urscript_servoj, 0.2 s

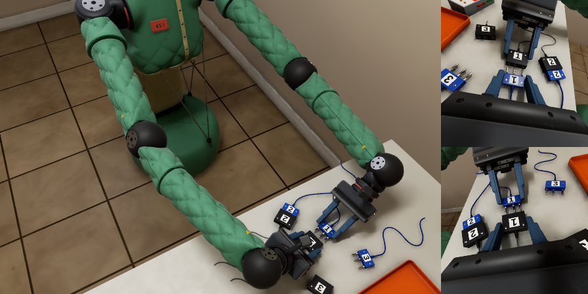R joints 77 10 -39 29 -84 92 -81, 1094 -101 18, -6 82 -56, 100 8 0, 49. L joints 73 7 -39 41 -90 80 -65, 1089 -26 23, 6 -81 -59, -100 -7 1, 44. Torso joints 445. Camera 1292 -493 915, -52 33 -79, 54 84 -1
servoj([1.3393, 0.1832, -0.6754, 0.5065, -1.4686, 1.5998, -1.4130]) # right
rq_move(141) # right
servoj([1.2722, 0.1199, -0.6894, 0.7147, -1.5769, 1.3964, -1.1262]) # left
rq_move(153) # left
set_torso([0.445])

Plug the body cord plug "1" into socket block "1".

servoj([1.3398, 0.1826, -0.6757, 0.5051, -1.4688, 1.6003, -1.4130]) # right
rq_move(164) # right
servoj([1.2694, 0.1149, -0.6904, 0.7173, -1.5776, 1.3867, -1.1282]) # left
rq_move(176) # left
